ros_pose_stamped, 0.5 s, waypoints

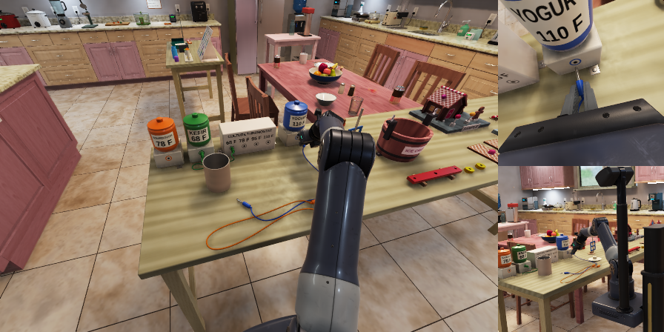R 741 -299 53, 63 1 -78, 2 -100 1, 12. Base. Head -14 40. Camera 24 131 588, 74 -19 -64, -24 -97 0
pose: {position: {x: 0.7408, y: -0.2989, z: 0.0529}, orientation: {x: -0.942, y: -0.012, z: -0.335, w: 0.000}}
gripper: {position: 0.0124}
base: {forward: 0.0000, left: 0.0000, turn_left: 0.000}
head: {pan: -0.247, tilt: 0.694}

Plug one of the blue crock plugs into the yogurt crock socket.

pose: {position: {x: 0.7654, y: -0.2989, z: 0.0520}, orientation: {x: -0.942, y: -0.012, z: -0.335, w: 0.000}}
gripper: {position: 0.0087}
base: {forward: -0.0001, left: 0.0000, turn_left: 0.000}
head: {pan: -0.249, tilt: 0.694}
